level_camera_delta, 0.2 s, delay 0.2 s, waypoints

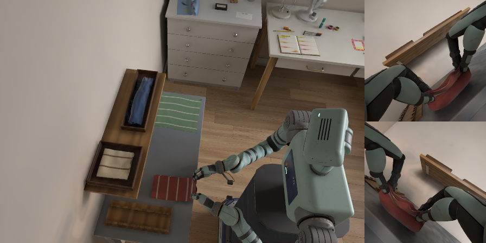R 112 1255 502, -67 70 -23, -72 -70 -3, 0, tips 14 33 106, 18 44 106, 2 39 106. L 99 1254 414, -59 70 41, 68 70 -22, 0, tips 11 -31 105, 15 -43 106, 2 -40 106. Base. Camera 2111, 3 83 55, 100 -4 0

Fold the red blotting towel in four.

R491452502500500484500t501523491i498485494m502492496 L492452502495500484500t503478491i501514494m502507496 B500501500
